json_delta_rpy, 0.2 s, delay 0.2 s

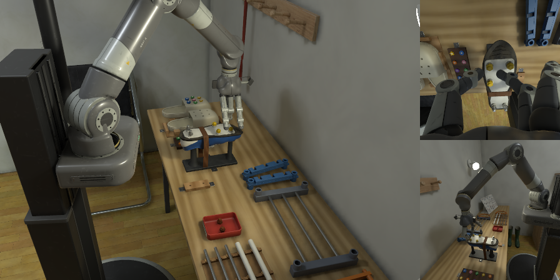R 497 395 221, 0 0 -100, 9 -100 0, 27, tips 0 -26 176, 30 116 165, 0 24 178, -30 123 158. Base. Camera 305 -910 937, 8 84 -54, 100 -8 2

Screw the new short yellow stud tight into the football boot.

{"arm": {"position": {"x": -0.1, "y": -0.1, "z": 0.7}, "index": {"index_x": 0.0, "index_y": 1.1, "index_z": -0.7}}}
